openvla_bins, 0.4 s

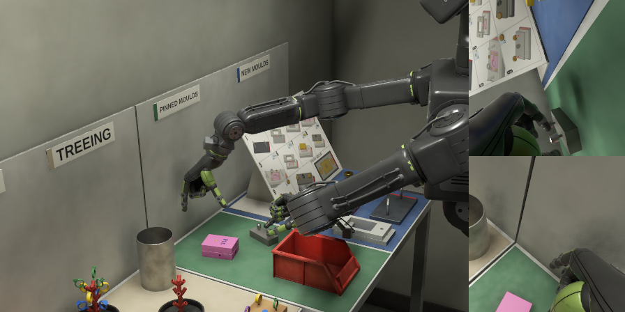R -80 130 1652, 17 98 11, -91 11 40, 70, tips 15 -11 123, 15 105 124, 7 44 74, -10 40 66, -22 39 60. L 95 194 1690, -84 54 9, 13 36 -92, 16, tips 15 -25 125, 15 -68 125, 7 -43 74, -10 -40 66, -22 -39 60. Base. Camera 847, -4 -93 -37

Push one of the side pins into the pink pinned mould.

128 128 128 128 128 128 188 128 128 128 128 128 128 128 128 128 128 128 128 128 128 128 128 131 129 128 128 128 42 128 128 128 128 128 128 128 128 128 128 128 128 128 128 128 128 128 128
